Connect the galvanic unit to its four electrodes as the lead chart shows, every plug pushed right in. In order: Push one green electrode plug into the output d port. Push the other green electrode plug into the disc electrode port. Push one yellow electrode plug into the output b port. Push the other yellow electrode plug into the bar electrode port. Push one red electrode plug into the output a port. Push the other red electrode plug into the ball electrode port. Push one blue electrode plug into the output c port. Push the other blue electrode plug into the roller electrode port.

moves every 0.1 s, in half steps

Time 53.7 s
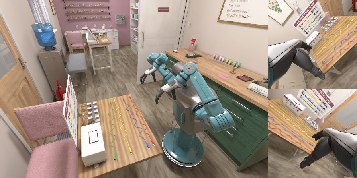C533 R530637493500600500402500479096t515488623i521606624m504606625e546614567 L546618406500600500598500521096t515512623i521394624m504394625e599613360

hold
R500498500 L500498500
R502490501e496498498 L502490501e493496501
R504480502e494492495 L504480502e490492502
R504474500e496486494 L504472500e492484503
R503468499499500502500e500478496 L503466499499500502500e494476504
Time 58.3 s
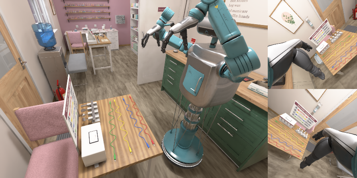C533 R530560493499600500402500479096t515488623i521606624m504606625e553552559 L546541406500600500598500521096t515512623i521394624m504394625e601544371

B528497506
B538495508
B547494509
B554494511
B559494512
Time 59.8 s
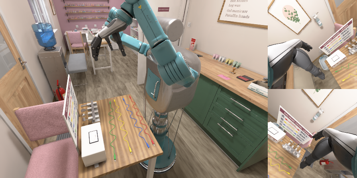C533 R445561467500600500405500468096t515488623i521606624m504606625e462552536 L471542383500600500595500532096t515512623i521394624m504394625e531544355

B511499503
hold
hold
hold
hold
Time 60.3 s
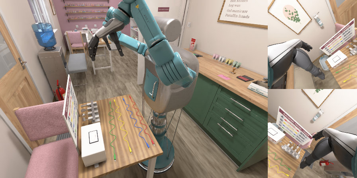C533 R444560466500600500405500467096t515488623i521606624m504606625e459552535 L470541382500600500595500533096t515512623i521394624m504394625e529544354

hold
hold
hold
hold
Li499500500m500507500
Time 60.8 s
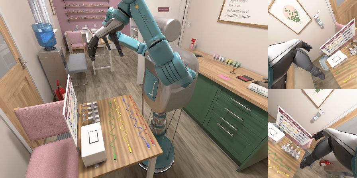C533 R443560466500600500405500467096t515488623i521606624m504606625e459552535 L470541382500600500595500533096t515512623i521394624m504394625e529544354

Li497500500m500533494
Li495500500m501555473
Li495500500m502550457
Lm502527461
hold
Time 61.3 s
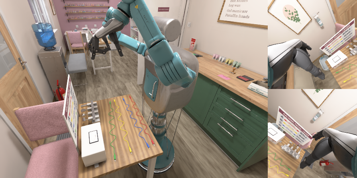C533 R443560466500600500405500467096t515488623i521606624m504606625e459552535 L470541382500600500595500533072t515512623i515395624m506455585e529544354

Lm500503492
Lm500500495
Lm500500496
hold
Rm500499500
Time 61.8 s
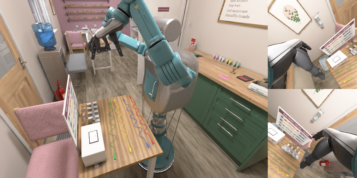C533 R443560466500600500405500467096t515488623i521606624m504606625e459552535 L470541382500600500595500533072t515512623i515395624m506457574e529544354

Ri498500500m500485500
Ri496500500m500453485
Ri495500500m501445465
Rm502459453
Ri498500500m502483465
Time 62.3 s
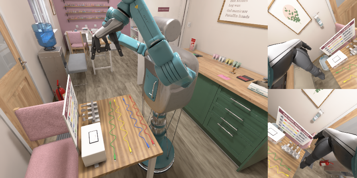C533 R443560466500600500405500467072t515488623i516604624m505546584e459552535 L470541382500600500595500533072t515512623i515395624m506457574e529544354

hold
hold
Rm500500498
Rm500500499
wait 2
Rt500505501i500496501 Lt500495502i500510502
Rt500510501i500490501 Lt500490502
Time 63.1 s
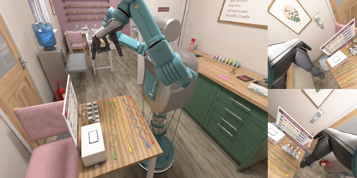C533 R443560466500600500405500467067t515491624i516602625m506544574e459552535 L470541382500600500595500533066t515510624i515400625m506457574e529544354

Rt500512501i500488501 Lt500489501i500509501
Rt500511499i499487495 Lt500493502i500510501m500500499
Rt500511494i500487488 Lt500501500i500501500m500499500
Rt500512486i501487483 Lt500499500i500502500m500499500
Rt500511484i501489488 Lt500484500i501514500m500500498
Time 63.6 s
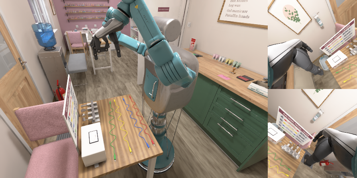C533 R443560466500600500405500467035t516511615i516579611m506544574e459552535 L470541382500600500595500533053t516501625i515409626m506456574e529544354

Rt501509488i501490494 Lt500503499i500498500m500501500
Rt501511494i501490499 Lt500504499i500495500
Rt501510498i501492500 Lt500506499i500490499m500500501
Rt501511499
Rt500505500i500499499
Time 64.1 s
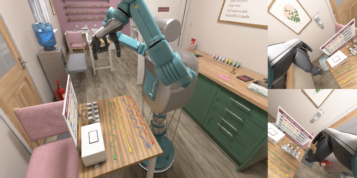C533 R443560466500600500405500467013t517527606i517567608m506544574e459552535 L470541382500600500595500533054t515500625i515406625m506456574e529544354

Rt500501499i501493497m500500498
Rt500495500i501497500m500500501
Rt501501500i500499501m500500501
Rt501503500m500500501
hold
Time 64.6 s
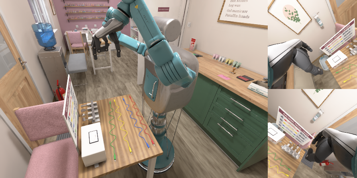C533 R443560466500600500405500467011t518528606i518564608m506543574e459552535 L470541382500600500595500533054t515500625i516406625m506456574e529544354

Rt500504498i501495498m500500499
Rt500509496i502489495m500500497
Rt500500501i500501501m500500501
Ri499505502m500500501
hold
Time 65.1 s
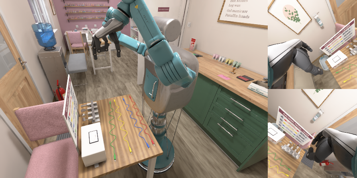C533 R443560466500600500405500467007t518531606i518563607m506543574e459552535 L470541382500600500595500533054t515500625i516406625m506456574e529544354

hold
hold
L498502499
L496508500
L488516501500502500500
L481524502501504498500e485520499
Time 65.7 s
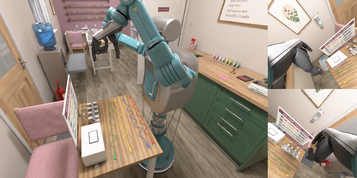C533 R443560466500600500405500467009t518530607i518564608m506543574e459552535 L468544382500600500595500532054t515500625i516406625m506456574e529545354

L476532503499506497500e478528500
L470542505499508497500e477536497
L466550505501508498500e475542496
L463560506503510499500e473550495
L461568507501510498500e472558497
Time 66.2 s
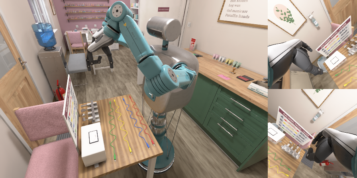C533 R443560466500600500405500467009t518530607i518564608m506543574e459552535 L460556384502600501597498524054t515500625i516406625m506456574e522555353

L461578507503512499500e472568497
L461584510504512497500e474576498
L461590510505512498500e477580502
L465598511507510499500e480588503
L470604511506510501500e486598506
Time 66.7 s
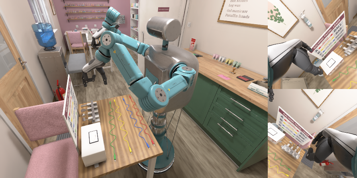C533 R443560466500600500405500467009t518530607i518564608m506543574e459552535 L450580386504600505599496514054t515500625i516406625m506456574e516575353

L474606511506510501500e494600508
L479608510509508500500e501602512
L487614509509506500500e511606514
L492616507511504501500e520608517
L500614504508500502500e529606519
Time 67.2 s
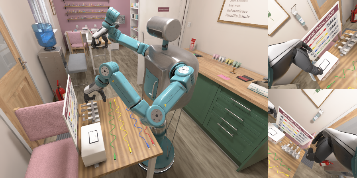C533 R443560466500600500405500467009t518530607i518564608m506543574e459552535 L446609389504599513600495508054t515500625i516406625m506456574e517603356

L508612497505498503500e538604522
L515610488504498502500e549598523
L522608480504496502500e558592523
L530606477502494501500e563584525
L537602476498492499500e567576527
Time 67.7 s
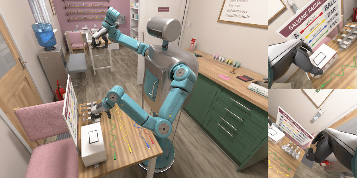C533 R443560466500600500405500467009t518530607i518564608m506543574e459552535 L451638385501599516599497512054t515500625i516406625m506456574e531628362

L544598475496490500500e571568527
L548592473494490499500e573560528
L553586471493490496500e571550527
L555578472492490494500e569542528
L556572473492492494500e567536527
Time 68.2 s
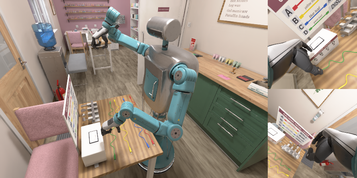C533 R443560466500600500405500467009t518530607i518564608m506543574e459552535 L465661377503599511598495521054t515500625i516406625m506456574e550643370

L556562474491492495500e563528525
L553556475491492495500e559522521
L549546478492494494500e551516519
L544538480492496494500e545512518
L538530483492496494500e537508515
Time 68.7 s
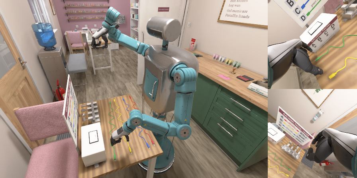C533 R443560466500600500405500467009t518530607i518564608m506543574e459552535 L478673371507600504596492526054t515500625i516406625m506456574e564648375

L531524487494496495500e530506511
L522518491e521504506
L513510496496498498500e513502505
L505504498e505500503
hold
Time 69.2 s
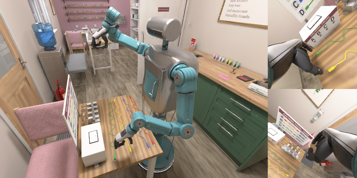C533 R443560466500600500405500467009t518530607i518564608m506543574e459552535 L482676369509600501595491529054t515500625i516406625m506456574e569649377

L500500500
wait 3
R498504499
R496510496498498499500
R491516491498496499500e491522495
R487524487498494499500e488528492
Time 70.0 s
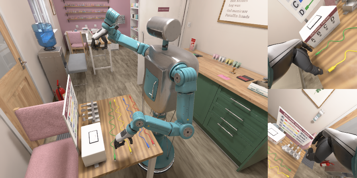C533 R442562465500600499406500466009t518530607i518564608m506543574e458554534 L482676369509600501595491529054t515500625i516406625m506456574e569649377

R484532483496494498500e487536491
R482538482495494497500e486542493
R480546478494492499500e485550490
R476554477494490499500e484562492
R476562477492492498500e487570491
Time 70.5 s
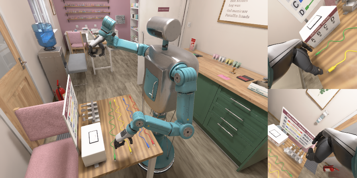C533 R437573460502600495409500460009t518530607i518564608m506543574e454566532 L482676369509600501595491529054t515500625i516406625m506456574e569649377

R476568477490492497500e489578490
R476572477490492497500e494584495
R477578479490492497500e499590497
R477584484490494497500e505596498
R477590488490496497500e513602497
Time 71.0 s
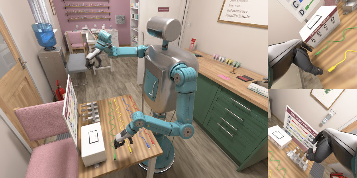C533 R431592454506599487412499453009t518530607i518564608m506543574e453589531 L482676369509600501595491529054t515500625i516406625m506456574e569649377

R477594493489500499500e521604502
R481598497489502499500e530606506
R485600503489502499500e538604508
R487604513491504500500e548602511
R489606521496508500500e556598513
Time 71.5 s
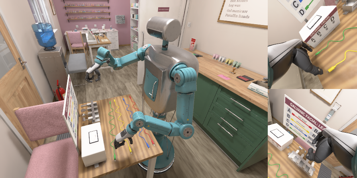C533 R426618453507597477411496455009t518530607i518564608m506543574e462616532 L482676369509600501595491529054t515500625i516406625m506456574e569649377

R494606530497510501500e563592516
R499606538499512502500e571586520
R504606545502512501500e577578521
R508604551506512501500e579568522
R511600557508514502500e580560523
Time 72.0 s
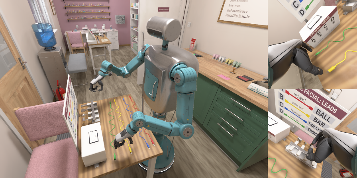C533 R426646464504597477407495464009t518530607i518564608m506543574e480638537 L482676369509600501595491529054t515500625i516406625m506456574e569649377

R516596562510514503500e582552524
R521590565513512502500e582542524
R525582566515512501500e579534522
R526574567515510501500e574528522
R527566565515510501500e570522522
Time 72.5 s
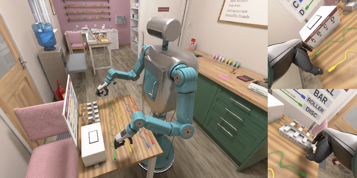C533 R431669481501599487403497474009t518530607i518564608m506543574e501648543 L482676369509600501595491528054t515500625i516406625m506456574e569649377

R527558561513508500500e564514519
R528550555513506500500e557510516
R526540547513506500500e549506514
R522532540511504501500e539504511
R517524533509504500500e531502509
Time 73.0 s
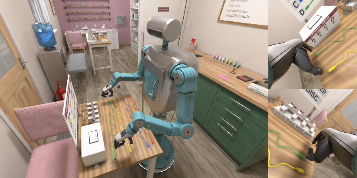C533 R438681496500600498402499479009t518530607i518564608m506543574e516651548 L482676369509600501595491529054t515500625i516406625m506456574e569649377

R512518524507502499500e520502505
R507510513
hold
hold
hold
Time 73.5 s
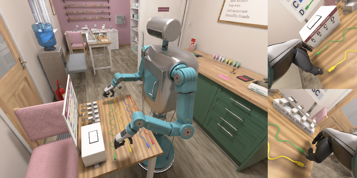C533 R440684499500600501402500480009t518530607i518564608m506543574e519651549 L482676369509600501595491529054t515500625i516406625m506456574e569649377

L495514497
L487530495
L477548493
L471560490
L471562490502502501500
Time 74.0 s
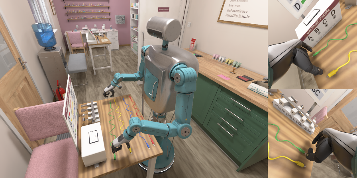C533 R440684499500600501402500480009t518530607i518564608m506543574e519651549 L477687368509600501595491528054t515500625i516406625m506456574e567650378

L475558492
L485546495
L497536501499500502500t500499500i500503500
L514520507t500495498i500509493
L527508509t500491493i500512487
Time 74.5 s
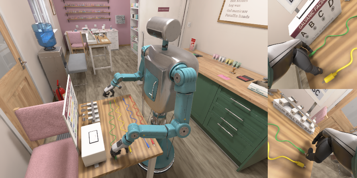C533 R439684499500600501402500480009t518530607i518564608m506543574e519651549 L476697368509600501596491528046t515497624i516414622m506456574e566651380

L518500505499500502500t500489485i501512483
L506500501499502502500t501489484i501510489
L498502499499504502500t501491489i501510495
L496502498499504502500t501488495i501510499
L496500500500504504500t501490498i501505500
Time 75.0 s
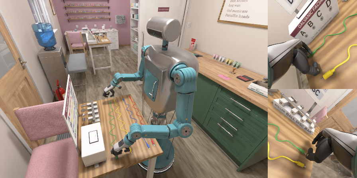C533 R440684499500600501402500480009t518530607i518564608m506543574e519651549 L477697368507600500597493525020t517479607i517431608m506456574e569651380

L496500500t501489499i501505500
L498502499499502502500t500497500i500502500
L496500498498504504500t500499499i501508497m500500498
Lt500504500i500503500m500500501
L498502499501502503500t500498500m500500501
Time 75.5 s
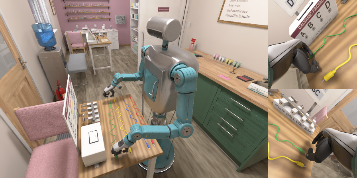C533 R440683499500600501402500480009t518530607i518564608m506543574e519651549 L476697368504600500597496523012t517474606i518437607m506457574e570651380

L498502499499502502500t500498499i500502500m500500501
L496502498498504504500t501490496i502509496m500500497
Lt500499500i500499500m500499500
L497502501501502503500t500500501m500500501
L497500501501502503500
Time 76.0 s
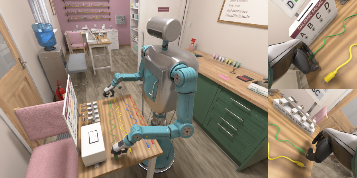C533 R440683499500600501402500480009t518530607i518564608m506543574e519651549 L475697367501600499598499520008t517470606i518437607m506456574e570650379

L496500498499504502500t500501501
hold
L498502499499502502500
hold
L500500500
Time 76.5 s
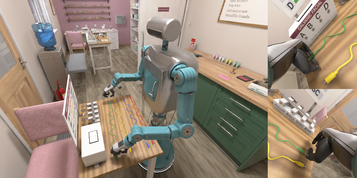C533 R440683499500600501402500480009t518530607i518564608m506543574e519651549 L475698367500600498598500519009t517470606i518436607m506457574e571650379

hold
hold
R501512498 L496502500500498500500
R503530495 L492504498500494500500
R503550490502500501500 L484506496500492500500
R504562488 L480506495500490500500
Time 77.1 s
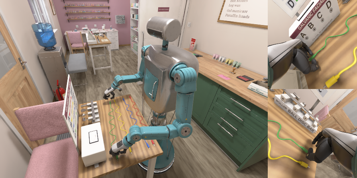C533 R440691498500600502402500480009t518530607i518564608m506543574e520652547 L473698366500600498597500523009t517470606i518436607m506457574e569651380

R504560488500498500500 L482508495500490500500
R505550491 L486508497500492500500
R503538495 L492512498
R502528496 L496516500
R500520500 L500518500
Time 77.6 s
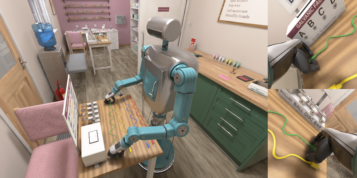C533 R440702496500600502402500479009t518530607i518564608m506543574e522653545 L470702366500600499596500527009t517470606i518436607m506457574e565652382

R500514500 L500516500
R500508500 L500510500
R502508501
hold
Rt500505500i500496501 Lt500495500i500504501
hold
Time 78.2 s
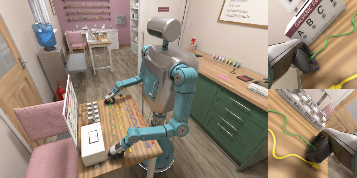C533 R440702496499600502402499480006t518532606i518563607m506543574e523653545 L470703366500600499596501527006t517468606i518438607m506457574e565652383

Li500504501
Ri501496501 Li500504500
R504508502 Lt500499500i500505500
Rt500501500i500496501 Lt500498500i500502500
Rt500500499i500498499 Lt501496497i501505497m500500499
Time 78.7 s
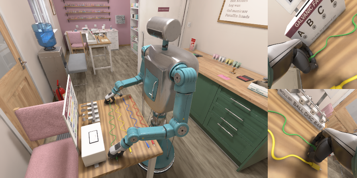C533 R440702496499600501402499480001t518535606i518559607m506543574e522653545 L470703366500600498596501527001t517465606i518441607m506457574e565652383

Rt501508495i501492495m500500498 Lt502489493i502511493m500500497
Rt502515491i503486491m500500497 Lt503484490i504516490
Rt502517491i503485492m500500497 Lt502485491i503515491m500500497
Ri503485492m500500497 Lt502484491i504516491m500500497
Ri503484492m500500497 Li503516491m500500497
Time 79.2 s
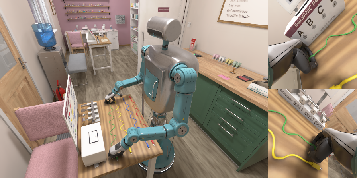C533 R440703496499600502402499480000t518537604i519558606m506543570e523653545 L470703366500600499596501527000t518463604i519443606m506457569e565652383

Rm500500497 Lm500500497
Rm500500497 Lm500500497
hold
R503506499t502515491i503484491m500500497 Lm500500497
R502500496501492498500 L501498507500506500500
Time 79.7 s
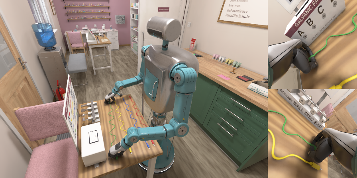C533 R440702496499600502402500479000t518537605i519557606m507544566e522653545 L470703366500600499596501527000t518463604i519443607m506456565e565652383

R501490494501484498500 L499488515501514498500
R496478491500474500500m500501498 L496476525501522498500m500499498
R491468487500468500500 L493470532500530500500
R491472482498462499500 L493472537500534500500
R492478480498460499500 L492478538501534498500
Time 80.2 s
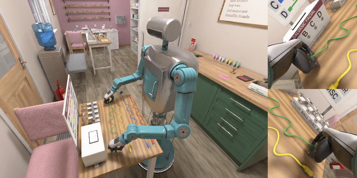C533 R439697492499600501411500454000t518537605i519557607m507545563e516650551 L469697374500600498600500503000t518463605i519443607m506455563e565650378

R494484481499462497500 L491484540503534499500t502485491i503517489
R494486481499462497500 L493488541503536499500
R494488481498462499500 L493490541503536499500
R494488481498462499500 L490488542502534501500
R494490481498460499500 L490490542500534500500
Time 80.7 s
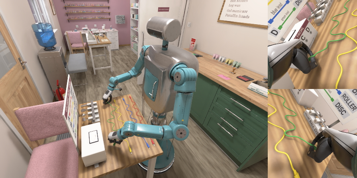C533 R437693487500600501433501426000t518537605i519557607m507545563e504644556 L466693385500600499596500472000t518463605i519443607m506455563e561647373

R494492481498460499500 L488492541500534500500
R494494481498462499500 L486494540503534499500
R495494479499462497500 L485494542503534499500
R494494481501462498500 L485494542503536499500
R494496481500462500500 L484496541503534499500
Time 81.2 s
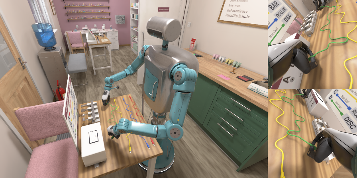C533 R436692482500600501463501407000t518537605i519557607m507545563e494639556 L463692396501600500582500443000t518463605i519443607m506455563e552645372

R495498479498462499500 L484496541500534500500
R496498478498460499500 L484498541500534500500
R493496478498460499500 L482498540503534499500
R492498480499462497500 L481498537503534499500
R489500481501462498500i503484489 L477498531500536500500
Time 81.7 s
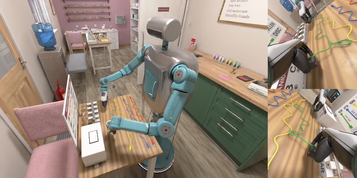C533 R434691477501600500498500400000t518537605i519557607m507545563e484636549 L458691406501600501561500420000t518463605i519443607m506455563e541643374

R486500484500462500500 L477500524500534500500
R481500484498462499500 L475502514501534498500
R478502486498464499500 L475502505501532498500
R480502490500472500500 L478502500502524501500
R486502493502480501500 L484502496502516501500
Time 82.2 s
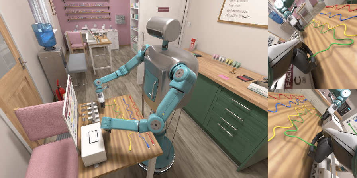C533 R429692473501600500528500404000t518537605i520557607m507545563e475633538 L452692408502600501537500407000t518463605i519443607m506455563e528637377

R491500495500488500500 L492500498500510500500
R496500498500494500500 L496500498500506500500
R498500499 L498500499
L498500499
hold
R500500500500498500500
